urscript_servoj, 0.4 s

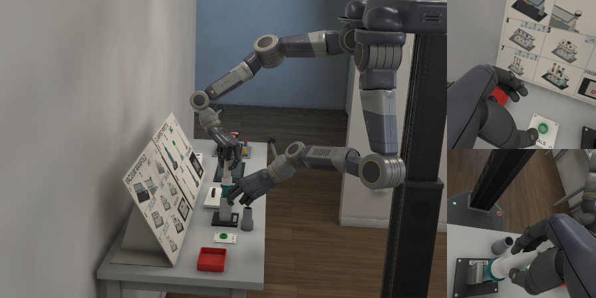R joints 14 75 -125 36 -42 84 39, 483 -149 205, 0 1 -100, -88 47 0, 17, tips 14 29 124, 24 60 126, 6 62 125, -10 43 56, -22 42 51. L joints -80 -13 31 90 139 52 -57, 431 43 162, 39 -46 -80, -76 -65 1, 49, tips 15 -15 124, 24 -79 125, 6 -78 125, -10 -40 66, -21 -39 60. Torso joints 806. Base. Camera 365 1765 831, 7 -96 -28, -100 -8 3
servoj([0.2430, 1.3103, -2.1847, 0.6285, -0.7319, 1.4746, 0.6880]) # right
rq_move(210) # right
set_thumb([0.014, 0.029, 0.124]) # right
set_index([0.024, 0.060, 0.126]) # right
set_middle([0.006, 0.062, 0.125]) # right
set_ring([-0.010, 0.043, 0.056]) # right
set_little([-0.022, 0.042, 0.051]) # right
servoj([-1.3891, -0.2356, 0.5489, 1.5746, 2.4299, 0.9085, -0.9980]) # left
rq_move(125) # left
set_thumb([0.015, -0.015, 0.124]) # left
set_index([0.024, -0.079, 0.125]) # left
set_middle([0.006, -0.078, 0.125]) # left
set_ring([-0.010, -0.040, 0.066]) # left
set_little([-0.021, -0.039, 0.060]) # left
set_torso([0.806])
set_base([0.000, 0.000, 0.0000])

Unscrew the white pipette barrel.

servoj([0.5347, 1.3455, -2.1734, 0.9734, -0.6409, 1.0321, 1.2229]) # right
rq_move(178) # right
set_thumb([0.014, 0.024, 0.124]) # right
set_index([0.024, 0.069, 0.126]) # right
set_middle([0.005, 0.068, 0.125]) # right
set_ring([-0.010, 0.043, 0.058]) # right
set_little([-0.022, 0.041, 0.053]) # right
rq_move(126) # left
set_base([0.000, 0.000, -0.0005])
